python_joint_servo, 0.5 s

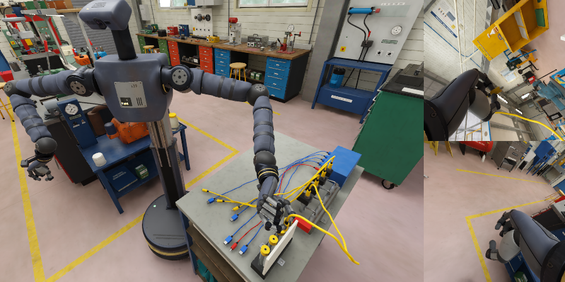R joints -9 88 -38 126 29 -81 152, 291 -481 122, 11 3 -99, -4 -100 -4, 17, tips 17 25 106, 17 69 108, 6 43 74, -10 40 66, -21 40 59. L joints 29 79 -50 86 -84 -19 79, 625 575 336, 80 60 -6, -60 80 -2, 0, tips 18 -38 104, 18 -59 107, 6 -45 63, -10 -43 56, -22 -42 51. Torso joints 894. Base. Camera 901 412 807, -81 -7 -59, -6 100 -4
right.servo_j([-0.165, 1.528, -0.670, 2.193, 0.510, -1.410, 2.661])
right.gripper.move(0.017)
right.move_thumb(0.017, 0.025, 0.106)
right.move_index(0.017, 0.069, 0.108)
right.move_middle(0.006, 0.043, 0.074)
right.move_ring(-0.010, 0.040, 0.066)
right.move_little(-0.021, 0.040, 0.059)
left.servo_j([0.503, 1.387, -0.866, 1.509, -1.461, -0.330, 1.379])
left.gripper.move(0.000)
left.move_thumb(0.018, -0.038, 0.104)
left.move_index(0.018, -0.059, 0.107)
left.move_middle(0.006, -0.045, 0.063)
left.move_ring(-0.010, -0.043, 0.056)
left.move_little(-0.022, -0.042, 0.051)
torso.move(0.894)
base.move(0.000, 0.000, 0.000)

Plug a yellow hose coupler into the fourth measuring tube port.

right.move_index(0.017, 0.070, 0.108)
right.move_middle(0.006, 0.044, 0.074)
right.move_little(-0.021, 0.039, 0.059)
left.servo_j([0.416, 1.276, -0.939, 1.407, -1.697, -0.455, 1.554])
left.move_thumb(0.023, -0.064, 0.085)
left.move_index(0.026, -0.029, 0.081)
left.move_ring(-0.010, -0.042, 0.056)
